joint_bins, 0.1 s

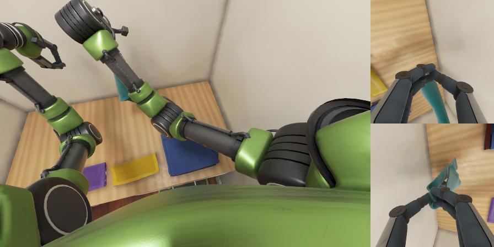R joints -42 54 89 -35 -90 -154, 646 162 1280, 34 2 -94, -94 2 -34, 0, tips 0 -7 142, 12 5 144, -12 7 144. L joints 23 44 114 30 -103 160, 637 383 1278, 34 2 -94, 90 -29 32, 0, tips 0 3 141, 12 -2 145, -12 -2 146. Torso joints 667. Base. Head -12 64. Camera 96 -10 1652, 43 -9 -90, -21 -98 0

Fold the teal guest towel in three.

128 128 128 128 128 128 0 128 128 128 128 128 128 128 128 128 128 128 128 128 128 128 0 128 128 128 128 128 128 128 128 128 128 128 128 128 128 128
